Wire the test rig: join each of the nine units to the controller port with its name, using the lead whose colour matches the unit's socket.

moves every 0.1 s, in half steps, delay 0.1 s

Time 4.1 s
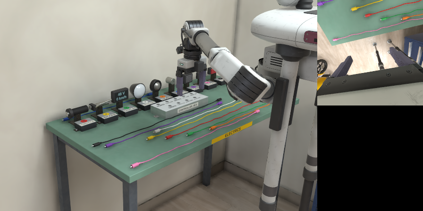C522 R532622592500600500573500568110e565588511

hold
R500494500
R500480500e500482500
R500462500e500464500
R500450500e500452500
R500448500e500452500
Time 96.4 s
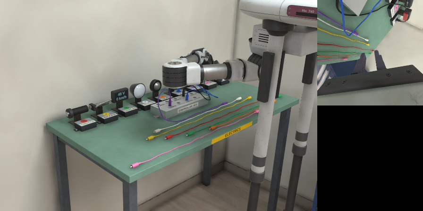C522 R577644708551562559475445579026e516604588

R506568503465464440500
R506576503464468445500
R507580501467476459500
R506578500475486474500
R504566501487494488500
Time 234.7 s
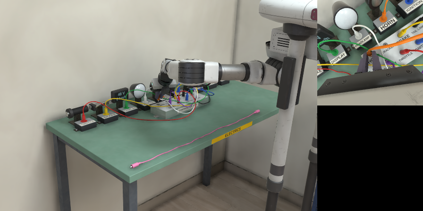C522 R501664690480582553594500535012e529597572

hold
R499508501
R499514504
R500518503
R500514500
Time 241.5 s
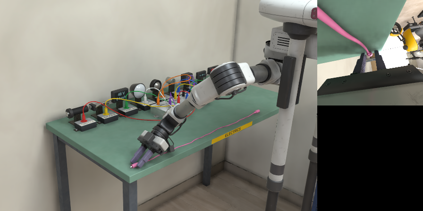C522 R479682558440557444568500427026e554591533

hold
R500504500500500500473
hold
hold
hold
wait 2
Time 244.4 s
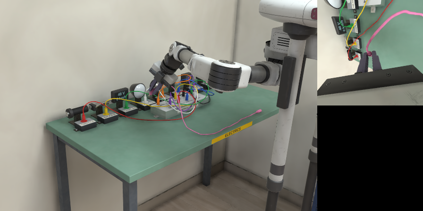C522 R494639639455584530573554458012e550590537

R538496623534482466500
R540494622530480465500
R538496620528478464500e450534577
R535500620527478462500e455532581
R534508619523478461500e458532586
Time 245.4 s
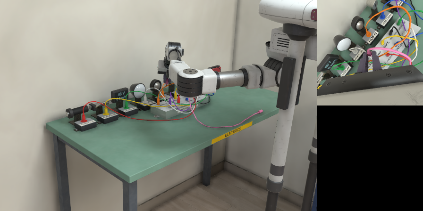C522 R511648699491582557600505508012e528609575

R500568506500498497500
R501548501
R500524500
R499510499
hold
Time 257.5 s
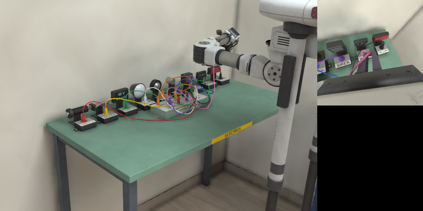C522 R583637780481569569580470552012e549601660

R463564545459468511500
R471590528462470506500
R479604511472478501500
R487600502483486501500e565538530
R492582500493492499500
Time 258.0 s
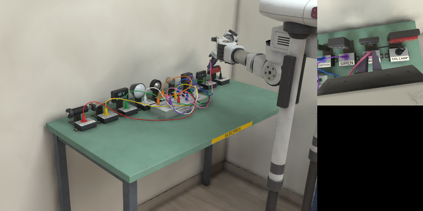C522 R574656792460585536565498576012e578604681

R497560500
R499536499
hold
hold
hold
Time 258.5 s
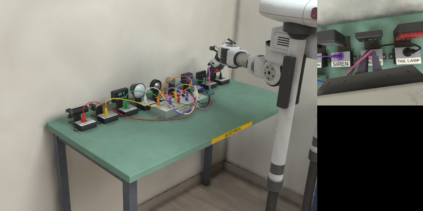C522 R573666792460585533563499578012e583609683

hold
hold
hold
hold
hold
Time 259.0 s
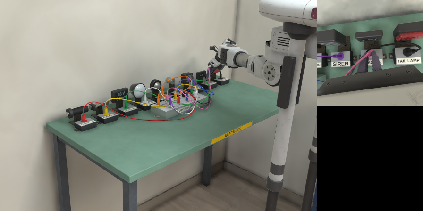C522 R573666792460585533563499578012e583609683

hold
hold
R501508501
R501516501
R501520501
R500516500
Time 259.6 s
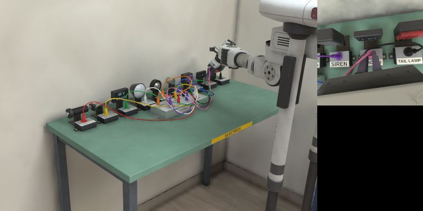C522 R574668792460585533563499578012e583610683

R500514500
R500514500
R500516500
R501522499
R501536499
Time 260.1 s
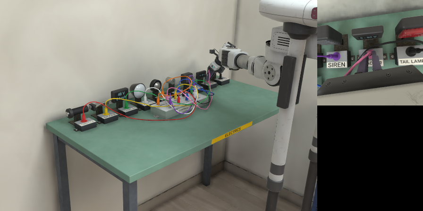C522 R574671792460585533563499578012e584612683

R501546499
R501540499
hold
hold
R501522499
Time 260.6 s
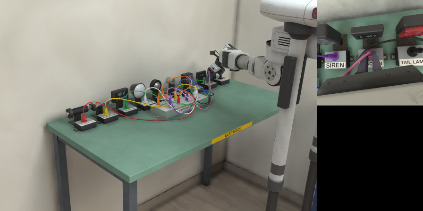C522 R573673792458584535563499578012e584614683

R501504499496502496514
R501500499
hold
hold
hold
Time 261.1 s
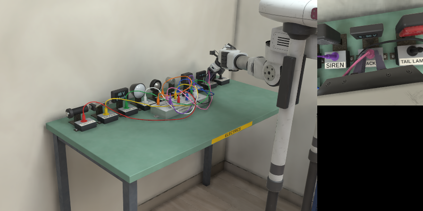C522 R574673792460585534564499577026e583613683

hold
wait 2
R500496500
R507478496
R515454490e479468497
R522426482
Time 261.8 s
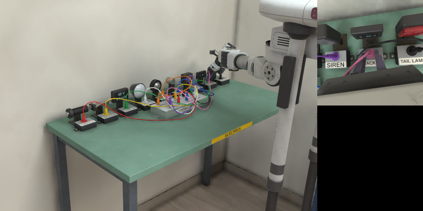C522 R574672792460585534564499577026e583612682

R527408476
R532390472
R533376468e474432487
R528366464500504500500e471426481
R522368455500508500500e462428470
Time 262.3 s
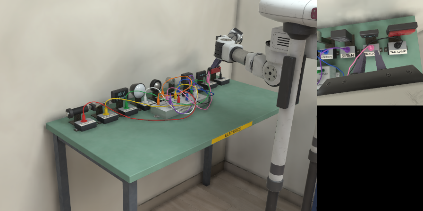C522 R580650786460585534564499577026e575599679

R524394427491512492500e448442459
R529422396481514482500e437458453
R534450373472508474500e437476450
R536468364468502470500e443490453
R539484364466492463500e449494455
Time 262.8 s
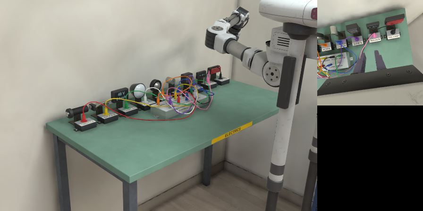C522 R588623764471591528570500571026e561586669

R541492368466484457500e451478449
R537494384470482461500e459472451
R532492401478486471500e465486459
R524494427487494485500e473498470
R515496449493502496500
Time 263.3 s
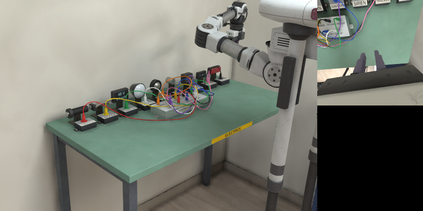C522 R597620733498600503563499578026e550582657

R507500471
R504500490
hold
hold
R500500500
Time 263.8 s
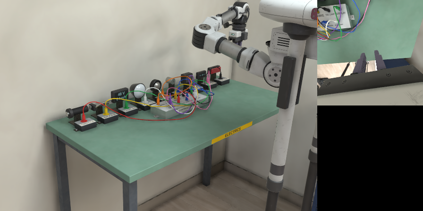C522 R599620726499600500563500577026e547582654

hold
hold
hold
hold
hold
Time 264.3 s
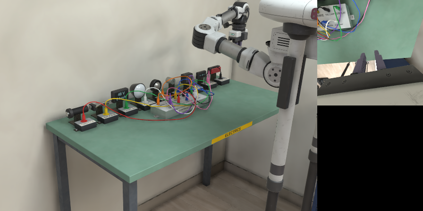C522 R599620726500600500563500577026e547582654

hold
hold
hold
hold
hold
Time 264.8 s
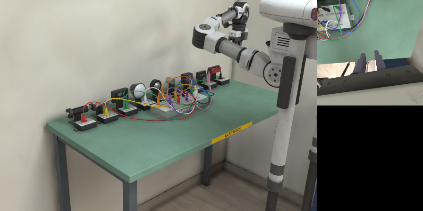C522 R599620726500600500563500577026e547582654

done
